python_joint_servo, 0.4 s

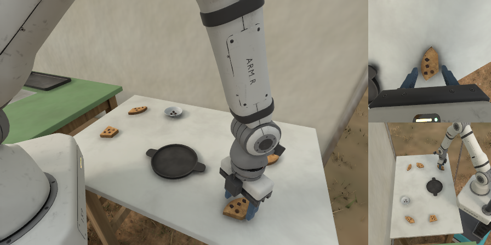R joints 14 43 118 -1 19 -21, 504 -113 32, 0 0 -100, 13 -99 0, 60. Torso joints 577. Base. Camera 270 -317 469, 34 76 -56, 90 -43 -3
arm.servo_j([0.248, 0.753, 2.057, -0.009, 0.328, -0.374])
arm.gripper.move(0.060)
torso.move(0.577)
base.move(0.000, 0.000, 0.000)

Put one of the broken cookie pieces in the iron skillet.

arm.servo_j([0.249, 0.778, 2.051, -0.010, 0.309, -0.374])
